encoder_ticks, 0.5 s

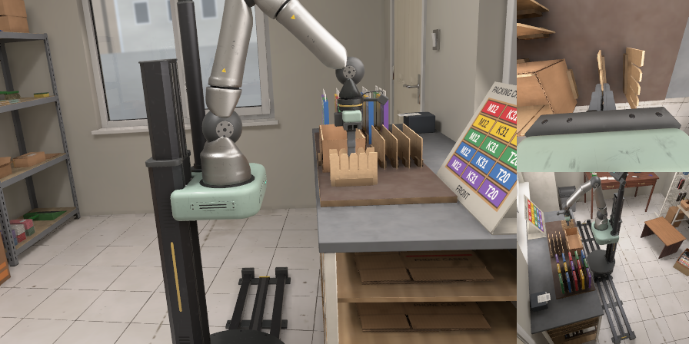R joints -18 9 -22 129 5 44 -7, 405 -17 958, 0 0 -100, 0 -100 0, 2. Torso joints 496. Base. Camera 298 -1296 1251, -12 96 -25, 99 11 -7
1845,2148,1798,3511,2102,2543,1965,2,496,0,0,2048

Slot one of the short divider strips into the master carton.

1835,2103,1799,3483,2075,2612,1996,0,496,0,0,2048
